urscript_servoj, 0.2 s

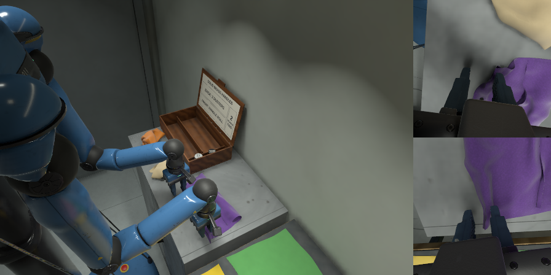R joints -1 -3 113 0 -109 -94, 410 -213 36, 0 0 -100, 100 8 0, 26. L joints -33 6 102 0 -108 127, 404 1 36, 0 0 -100, 100 7 0, 36. Torso joints 789. Base. Camera 171 -632 880, 38 66 -65, 87 -50 0
servoj([-0.0112, -0.0554, 1.9643, -0.0018, -1.9058, -1.6357]) # right
rq_move(185) # right
servoj([-0.5843, 0.1028, 1.7840, 0.0021, -1.8826, 2.2241]) # left
rq_move(158) # left
set_torso([0.789])
set_base([0.000, 0.000, 0.0000])

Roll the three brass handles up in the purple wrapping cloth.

servoj([-0.0115, -0.0599, 1.9384, -0.0019, -1.8768, -1.6354]) # right
servoj([-0.5745, 0.1167, 1.7376, 0.0017, -1.8486, 2.2145]) # left
set_base([0.000, 0.000, 0.0002])
